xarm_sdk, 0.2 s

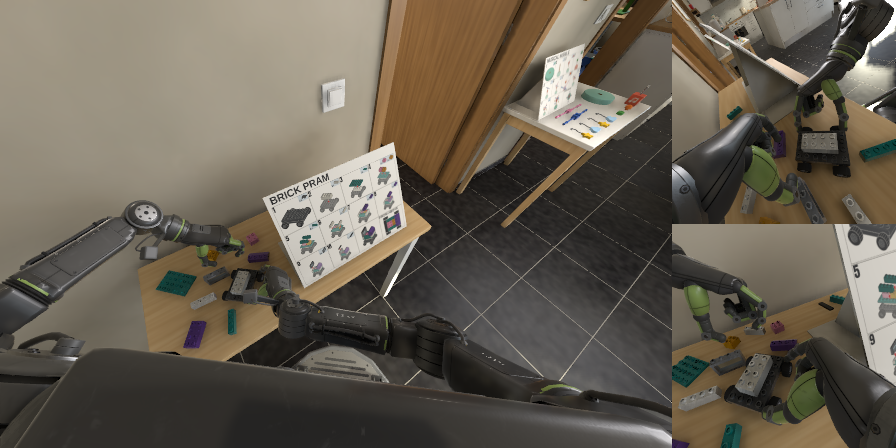R 310 266 792, -1 73 -68, 100 1 0, 52, tips 18 1 124, 16 92 126, 6 44 65, -10 42 58, -22 41 53. L 354 352 843, -18 -13 -97, -49 87 -3, 34, tips 15 -12 114, 16 -78 110, 7 -44 74, -10 -40 66, -21 -39 60. Base. Camera 94 11 1423, 59 6 -81, 11 -99 0
right.set_servo_cartesian([309.9, 265.5, 791.6, -179.8, -46.8, 90.3])
right.set_gripper_position(462)
right.move_thumb(17.7, 0.8, 124.2)
right.move_index(15.9, 91.9, 125.8)
right.move_middle(6.3, 44.1, 64.9)
right.move_ring(-10.4, 42.0, 58.1)
right.move_little(-21.6, 41.1, 53.0)
left.set_servo_cartesian([354.0, 351.5, 843.5, -178.2, -13.0, -151.3])
left.set_gripper_position(297)
left.move_thumb(15.4, -12.5, 113.8)
left.move_index(15.6, -78.3, 110.2)
left.move_middle(6.5, -43.7, 74.2)
left.move_ring(-10.1, -40.0, 66.1)
left.move_little(-21.5, -38.9, 59.6)
base.move(0.0, 0.0, 0.0)

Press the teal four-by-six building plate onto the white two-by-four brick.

right.set_servo_cartesian([309.8, 264.1, 786.6, -179.7, -46.2, 90.2])
right.set_gripper_position(327)
right.move_thumb(13.0, 8.8, 124.8)
right.move_index(16.2, 84.4, 125.9)
right.move_middle(6.3, 44.1, 65.7)
right.move_ring(-10.6, 42.2, 57.7)
right.move_little(-20.7, 40.9, 53.4)
left.set_servo_cartesian([366.5, 361.0, 839.7, -178.1, -10.9, -142.9])
left.set_gripper_position(206)
left.move_thumb(16.5, -19.5, 106.6)
left.move_index(16.1, -73.5, 107.6)
left.move_middle(5.7, -43.5, 74.1)
left.move_ring(-10.2, -40.4, 66.1)
left.move_little(-20.7, -39.1, 59.4)
